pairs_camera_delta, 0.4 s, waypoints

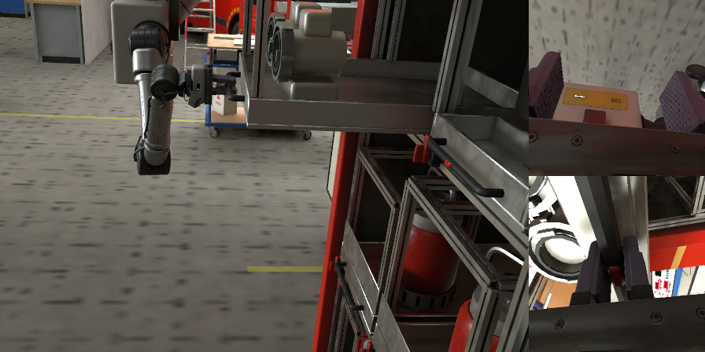R -87 -239 1402, 99 2 11, -7 91 41, 16. L -44 -625 1882, -6 91 41, 7 41 -91, 94. Camera 1932, 7 -91 -41

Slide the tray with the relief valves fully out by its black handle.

R: position x=-79 y=-2 z=-11 rotation rx=+0.0 ry=+0.5 rz=+0.3 grip=-16 | L: position x=-1 y=+0 z=+0
